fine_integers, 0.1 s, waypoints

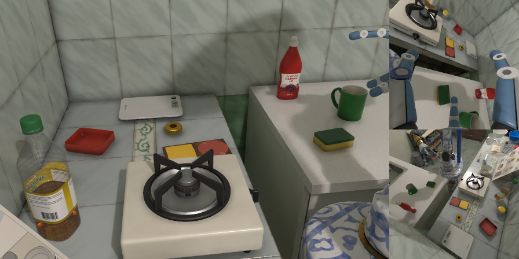R 270 -102 270, 67 57 -47, 71 -67 20, 142, tips 0 -82 147, 71 41 147, -71 41 147. Camera -135 630 552, 72 -48 -50, -56 -83 -1
26985,-10209,26983,-22389,-11308,-14555,14210,0,-8180,14669,7068,4079,14675,-7068,4078,14675

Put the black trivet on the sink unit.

26985,-10209,26983,-22389,-11308,-14555,14210,0,-8180,14669,7068,4079,14675,-7068,4078,14675
